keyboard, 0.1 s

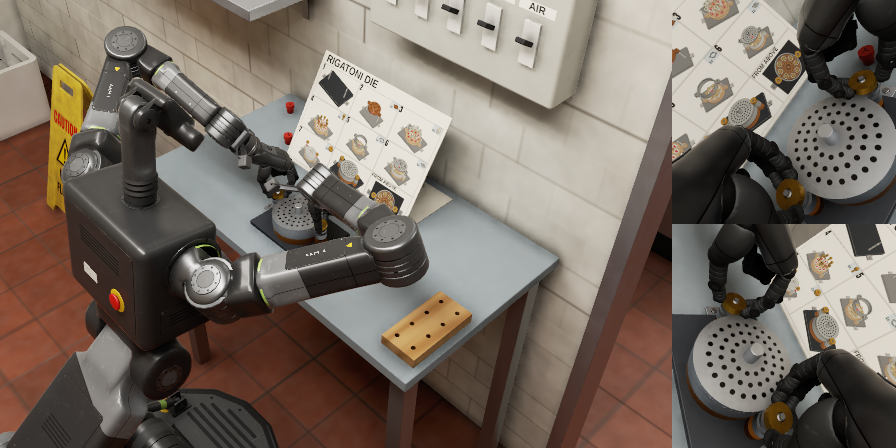R -36 1171 1302, 0 100 0, 12 0 99, 23, tips 15 27 124, 24 65 125, 6 65 125, -10 40 66, -22 40 59. L -139 1169 1413, 0 100 0, -95 0 -30, 22, tips 15 -27 124, 24 -64 126, 7 -65 125, -10 -40 65, -22 -40 59. Base. Camera 1245, 0 67 74, 100 0 0

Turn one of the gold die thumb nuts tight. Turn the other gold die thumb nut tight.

R> e2 x17 thumb 1 3 -2 index 0 -2 -1 middle 0 -1 0 L> e2 x16 thumb 1 -4 -2 index 0 2 -2 middle 0 2 -1
